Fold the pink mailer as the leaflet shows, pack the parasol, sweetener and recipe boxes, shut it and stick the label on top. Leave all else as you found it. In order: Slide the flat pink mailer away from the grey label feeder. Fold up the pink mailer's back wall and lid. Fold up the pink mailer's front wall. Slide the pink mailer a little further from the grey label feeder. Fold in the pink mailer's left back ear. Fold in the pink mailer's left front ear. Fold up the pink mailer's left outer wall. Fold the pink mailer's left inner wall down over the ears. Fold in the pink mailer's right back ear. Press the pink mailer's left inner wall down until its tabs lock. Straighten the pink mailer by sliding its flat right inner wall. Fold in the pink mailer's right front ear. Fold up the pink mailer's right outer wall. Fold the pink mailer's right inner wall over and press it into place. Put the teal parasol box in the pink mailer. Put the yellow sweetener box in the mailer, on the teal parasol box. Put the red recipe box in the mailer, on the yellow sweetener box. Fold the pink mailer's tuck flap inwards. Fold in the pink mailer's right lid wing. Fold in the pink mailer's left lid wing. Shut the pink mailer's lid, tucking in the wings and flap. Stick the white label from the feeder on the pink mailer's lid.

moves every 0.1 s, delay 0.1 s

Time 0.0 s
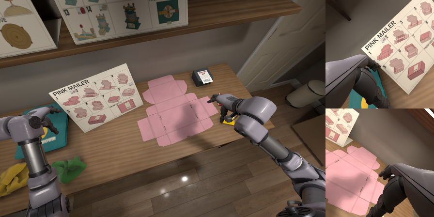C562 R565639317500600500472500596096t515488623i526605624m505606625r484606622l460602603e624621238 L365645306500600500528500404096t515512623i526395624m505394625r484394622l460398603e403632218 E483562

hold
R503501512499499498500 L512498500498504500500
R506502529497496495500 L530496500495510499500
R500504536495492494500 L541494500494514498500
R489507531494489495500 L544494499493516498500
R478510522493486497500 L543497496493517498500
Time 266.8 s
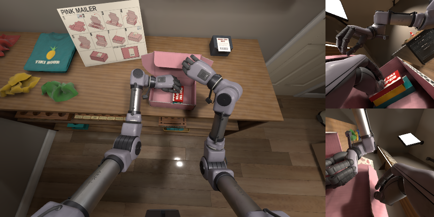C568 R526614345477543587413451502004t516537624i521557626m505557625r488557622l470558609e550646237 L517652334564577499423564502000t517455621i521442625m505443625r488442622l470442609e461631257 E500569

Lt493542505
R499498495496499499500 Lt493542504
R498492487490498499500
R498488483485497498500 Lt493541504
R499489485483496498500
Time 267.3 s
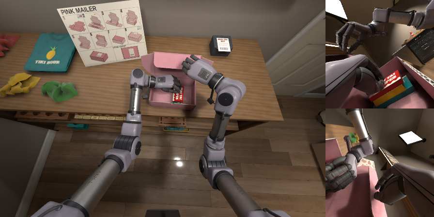C568 R525612342477551583412452504006t515536625i521557626m505557625r488557622l470558609e550645238 L517652333564577499423564502000t517455621i521442625m505443625r488442622l470442609e461631257 E500569

R499488490482495498500 Lt493541505
R499490495483495498500 Lt493542505
R499490498483496499500
R500491498483496499500t500498500
R500491499483495499500t500499500
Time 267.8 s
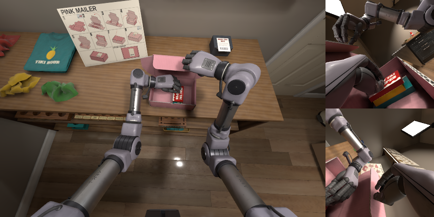C568 R525607338473574561410457511008t515534625i521557626m505557625r488557622l470558609e552639251 L517652333564577499423564502000t517455621i521442625m505443625r488442622l470442609e461631257 E500569

R500490501483495499500
R500489503483495500500t500501500
R500488505483494500500
R501488506483494500500
R501488506484495501500t500501499
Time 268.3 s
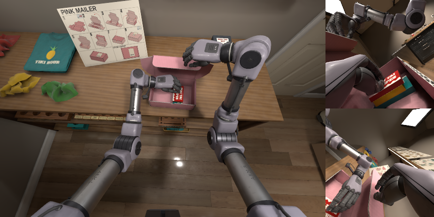C568 R525602339469589533408463515007t515535625i521557626m505557625r488557622l470558609e556627265 L517652333564577499423564502000t517455621i521442625m505443625r488442622l470442609e461631257 E500569

R500488506484495501500
R500488506484495501500t500501500
R500490504487496501500t500501500
R500496501
hold
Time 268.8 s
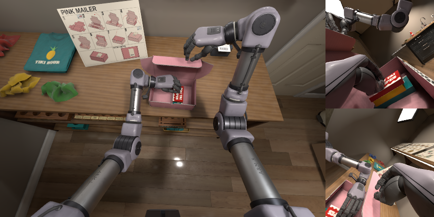C568 R525596341466594506408465517006t515536624i521557626m505557625r488557622l470558609e559613276 L517652333564577499423564502000t517455621i521442625m505443625r488442622l470442609e461631257 E500569

R499501499500500500500
hold
hold
R520502493
R541503488
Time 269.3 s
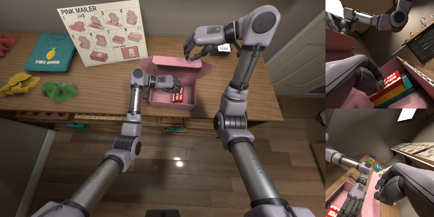C568 R525596341466594506408465516005t515537624i521557626m505557625r488557622l470558609e559612276 L517652333564577499423564502000t517455621i521442625m505443625r488442622l470442609e461631257 E500569

R551504485
R551504486
R549507489
R549511493
R547519499
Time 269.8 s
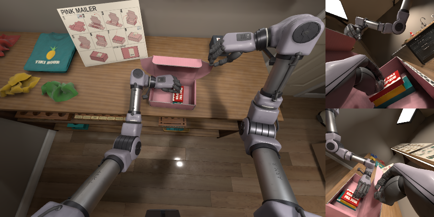C568 R551599335466594506408465516005t515537624i521557626m505557625r488557622l470558609e583613270 L517652333564577499423564502000t517455621i521442625m505443625r488442622l470442609e461631257 E500569

R543525506499501500500
R534529510497504502500
R523531510495507504500
R512532509494511505500
R504531508493513506500
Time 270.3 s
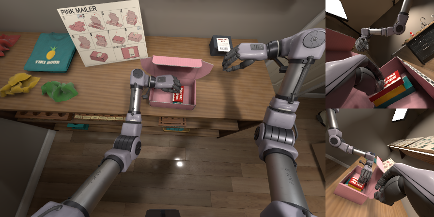C568 R569612339462593504411463525005t515537624i521557626m505557625r488557622l470558609e595612263 L517652333564577499423564502000t517455621i521442625m505443625r488442622l470442609e461631257 E500569

R500530508492513507500
R500529508492514507500
R500530508492514507500
R499530509493514507500
R495526518494511506500
